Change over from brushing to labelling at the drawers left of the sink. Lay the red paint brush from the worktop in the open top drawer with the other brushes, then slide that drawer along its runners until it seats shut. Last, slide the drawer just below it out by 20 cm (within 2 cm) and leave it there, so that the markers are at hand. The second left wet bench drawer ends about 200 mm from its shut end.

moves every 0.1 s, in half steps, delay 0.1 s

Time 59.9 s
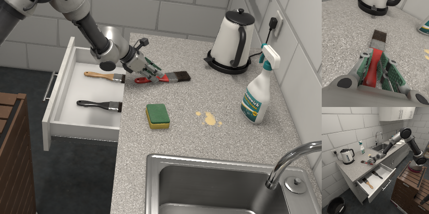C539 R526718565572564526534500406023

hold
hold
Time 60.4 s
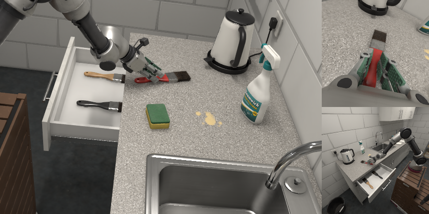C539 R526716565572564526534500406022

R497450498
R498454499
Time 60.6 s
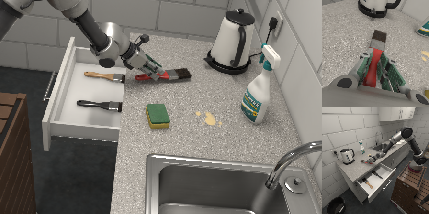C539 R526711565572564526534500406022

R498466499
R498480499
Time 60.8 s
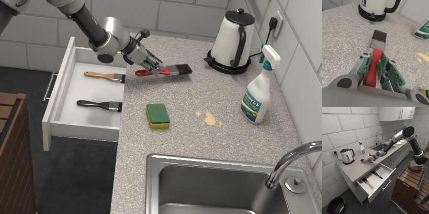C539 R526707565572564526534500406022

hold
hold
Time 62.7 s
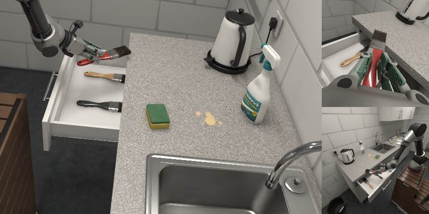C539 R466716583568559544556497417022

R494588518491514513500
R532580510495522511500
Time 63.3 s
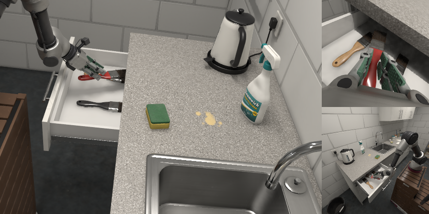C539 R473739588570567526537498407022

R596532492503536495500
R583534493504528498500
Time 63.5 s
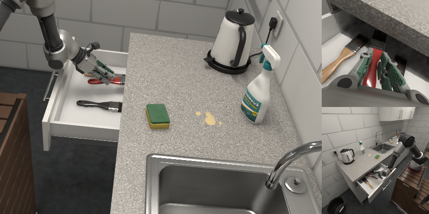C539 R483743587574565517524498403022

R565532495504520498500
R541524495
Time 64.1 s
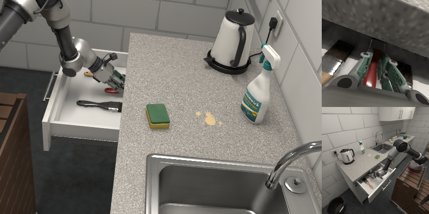C539 R498753587576564507509500400022

hold
hold
R498500499
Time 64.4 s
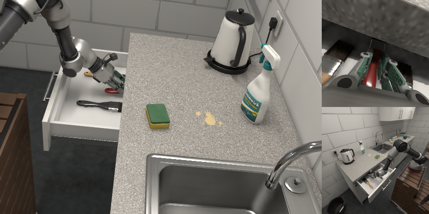C539 R498753587576564507509500400022

R498506499
R498508499
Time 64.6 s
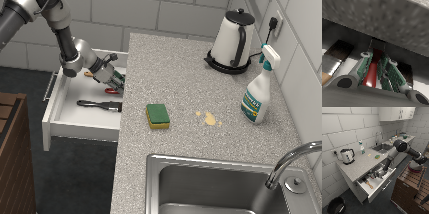C539 R498754587576564507509500400022

R498506499
R498506499
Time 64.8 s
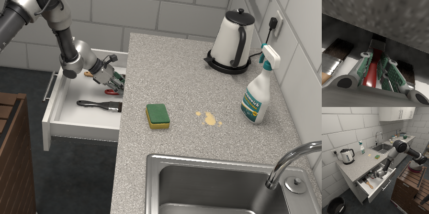C539 R498755587576564507509500400022

R498508499
R498496499
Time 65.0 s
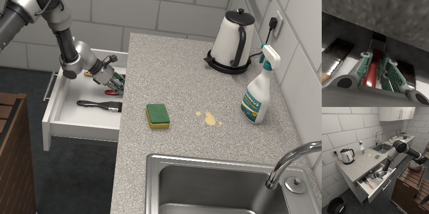C539 R498755587577564507509500400022

hold
hold
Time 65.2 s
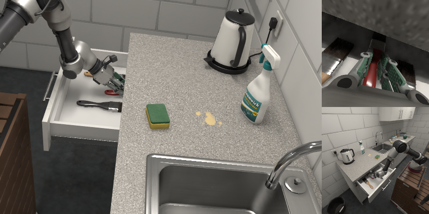C539 R498755587576564507509500400022

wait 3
R498496496500500500523
hold
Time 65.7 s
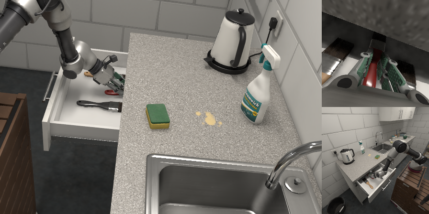C539 R498755587576564507509500400022

R498496499
hold
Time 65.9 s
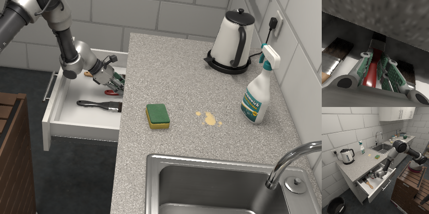C539 R498755586576564507509500400034

hold
hold
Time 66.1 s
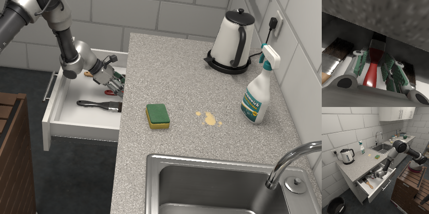C539 R498755587576564507509500400045

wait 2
R497484498
R490468497
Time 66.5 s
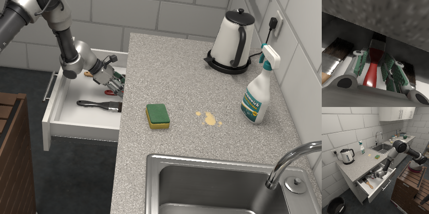C539 R498755587576564507509500400045

R469448502506504499500
R448436507511510498460
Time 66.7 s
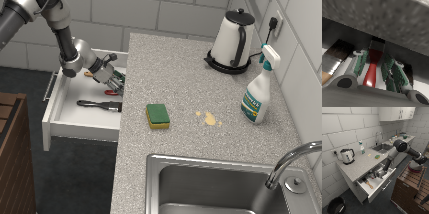C539 R497751587576564507509501400045

R428430518518516496460
R415432523522520496460
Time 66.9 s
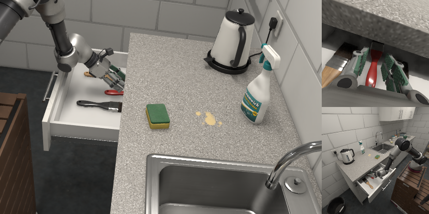C539 R491744588577563507504506400045

R408438526527524497500
R405444526530526496463
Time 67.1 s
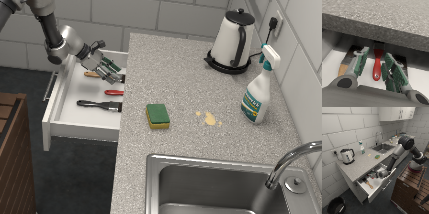C539 R484739590578562507499513401037

R405452526531524498500
R405456526531524498500
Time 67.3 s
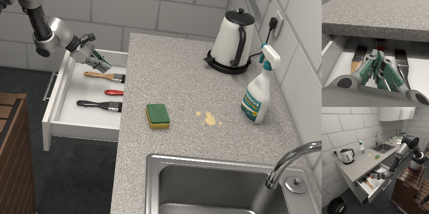C539 R472732594580560506488526404000

R408460526531524498500
R408466526530524499500
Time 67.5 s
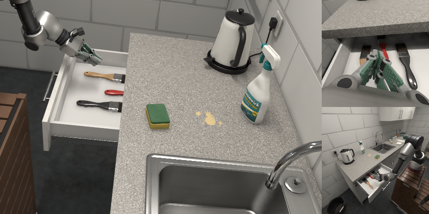C539 R462727597581558506480537409000

R411474525532524500500
R414478525532524500500
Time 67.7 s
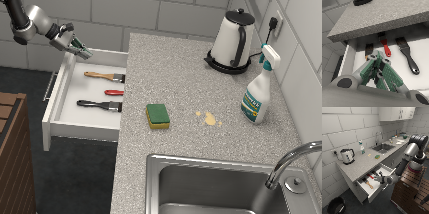C539 R452724599581558506473547416000

R417486524532524500500
R419496524530524502500
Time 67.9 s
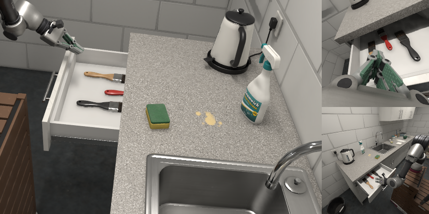C539 R444723602582557506466557425000

R425510523530524502500
R432524523530524502500
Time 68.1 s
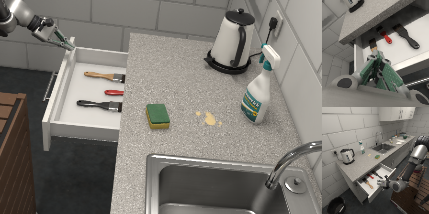C539 R435723605582557505459564435000

R441542522529526501500
R449558520528526502500
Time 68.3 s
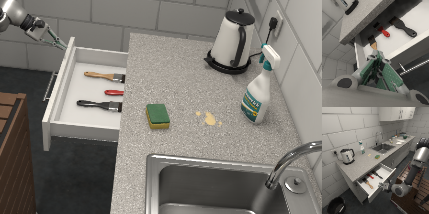C539 R430725607582557504455569444000

R461576521528526502500
R472588519528526502500
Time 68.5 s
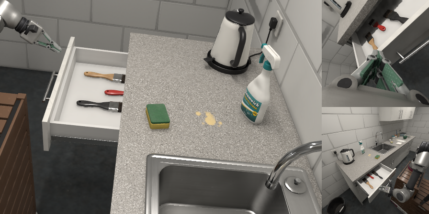C539 R424732609582557502449574456000

R490596517523522502500
R506594512519516501500
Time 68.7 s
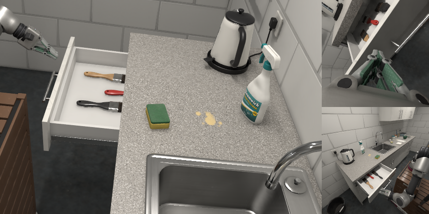C539 R421744612582558499444578472000

R518580506512510501500
R526558501
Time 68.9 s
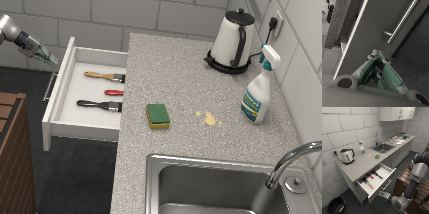C539 R422755613581558498443580480000

R533532499
R536512498
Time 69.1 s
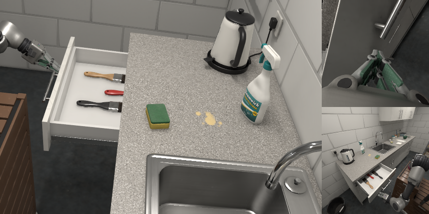C539 R425759614581558497443580482000

R541500497503500500500
R550494499
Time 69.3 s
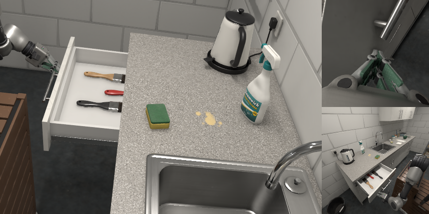C539 R429761614581558498442580482000

R577494498503500500500
R597494498504502501500
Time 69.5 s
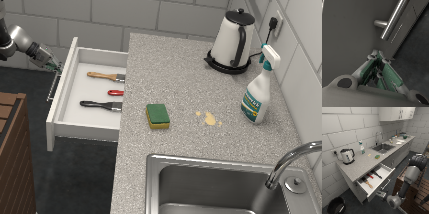C539 R433761614581558498443580482000

R610494497506504499500
R613496497506504499500
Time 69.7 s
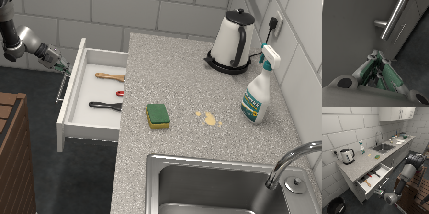C539 R446761614581558498442580485000

R614496498506502499500
R614496498507502497500
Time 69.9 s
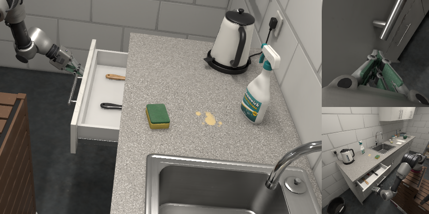C539 R455761614581558498442580487000

R613496497507504497500
R613494497507504497500
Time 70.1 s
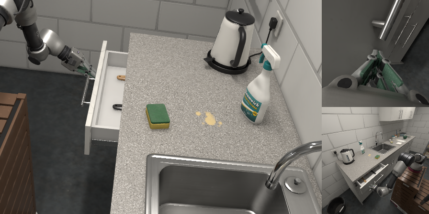C539 R467761614581558498442581489000

R608494496506502499500
R603494497506502499500
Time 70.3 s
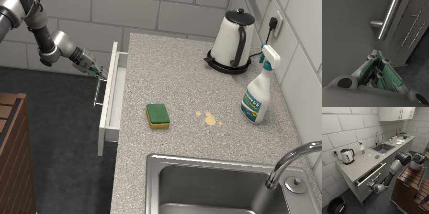C539 R482761614582558498442581493000

R586496497
R567496499
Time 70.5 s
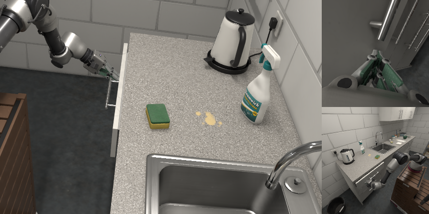C539 R493761613582558498442581495000

R544494500501500498500
R527494497
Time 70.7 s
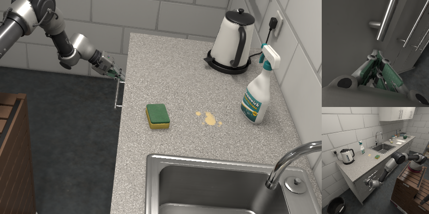C539 R499761613582558498442582495000

R510496497501500498500
hold
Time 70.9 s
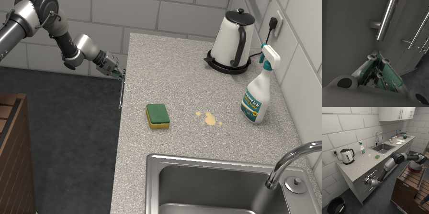C539 R502761613582557498443582495000

hold
R498494499
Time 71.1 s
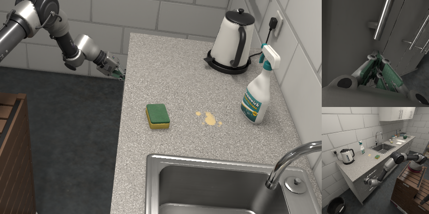C539 R502761613582557499443582495000

hold
hold
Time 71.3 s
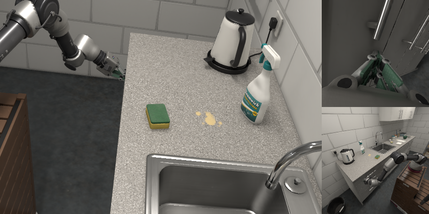C539 R502761613582557499443582495000

R501496498
R506496499
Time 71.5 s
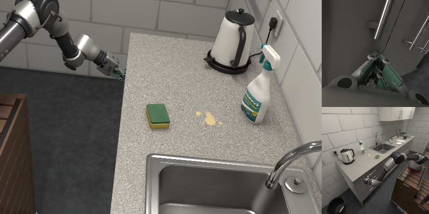C539 R502761613582557499443582495000

R508496499
R511496498
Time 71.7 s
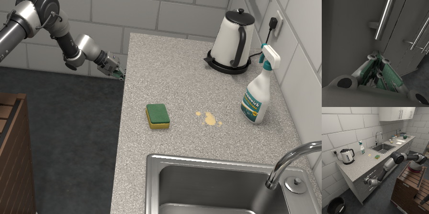C539 R503761613582557499443582495000

R511496498
R511496498
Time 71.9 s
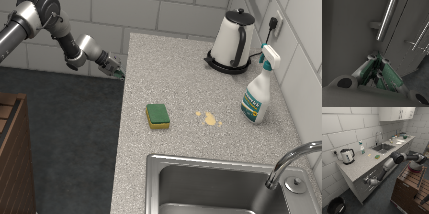C539 R504761613582557498443582495000

R498496499
hold
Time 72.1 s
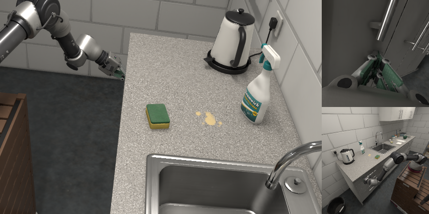C539 R504761613582557498443582496000

hold
hold
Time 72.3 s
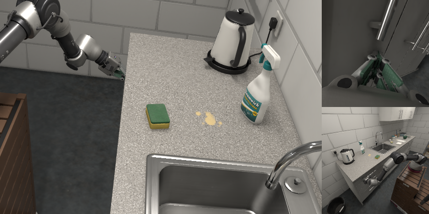C539 R504761613582557498443582496000

hold
hold
R487498498500500500540
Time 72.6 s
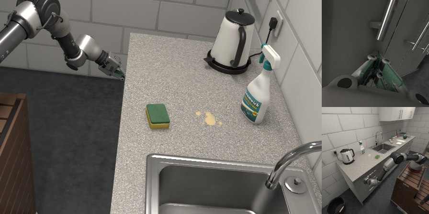C539 R504761613582557499443582495000

R473500496
R461518489501500498500
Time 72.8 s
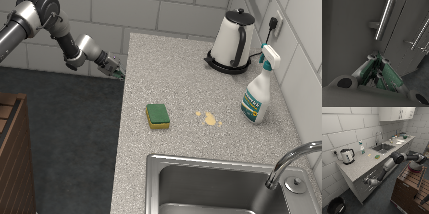C539 R501761613582557498443582495000

R457538477502500494500
R463556459502500494500
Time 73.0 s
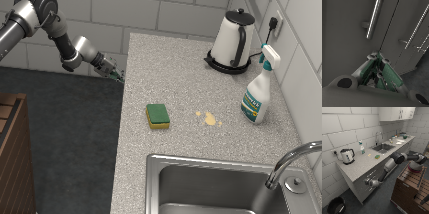C539 R497766611583556499444583496014

R473560442503500495500
R479558426
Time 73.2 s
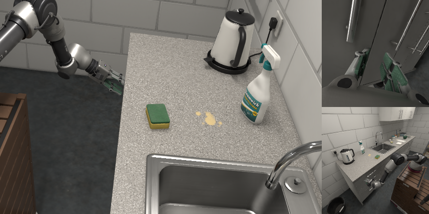C539 R494772605584554499446584497040

R480548417504500498500
R482536418504502498500
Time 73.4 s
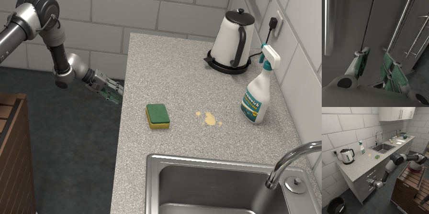C539 R492777599585553500447584497040

R484528425503502500500
R487518446502502501500
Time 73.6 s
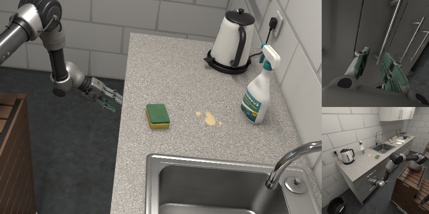C539 R490782588585553500447585499040

R490510466
R496502482
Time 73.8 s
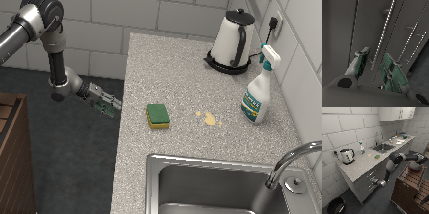C539 R489783585585553500447585500040

hold
hold
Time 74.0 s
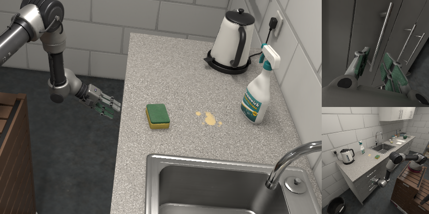C539 R489783584585553500447585500040

R498496499
hold
R504500498
R511504498501500498500
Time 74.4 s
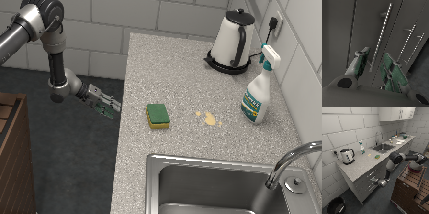C539 R489783584585553500447585500040

R523512499
R532516500
